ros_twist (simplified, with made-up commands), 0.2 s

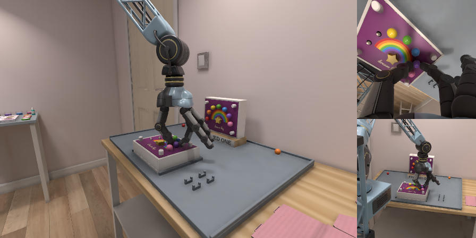R 726 -54 89, 1 -1 -100, 77 -64 2, 14, tips 0 -19 176, 30 111 167, 0 18 178, -30 114 166. Camera 521 -548 280, 39 90 -22, 92 -40 -1

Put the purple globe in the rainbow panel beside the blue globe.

twist: {linear: {x: 0.000, y: 0.000, z: 0.000}, angular: {x: 0.00, y: 0.00, z: 0.00}}
gripper: {position: 0.016}
thumb: {thumb_x: 0.000, thumb_y: 0.000, thumb_z: 0.000}
index: {index_x: 0.000, index_y: 0.000, index_z: 0.000}
middle: {middle_x: 0.000, middle_y: 0.005, middle_z: -0.005}
ring: {ring_x: 0.000, ring_y: 0.000, ring_z: 0.000}
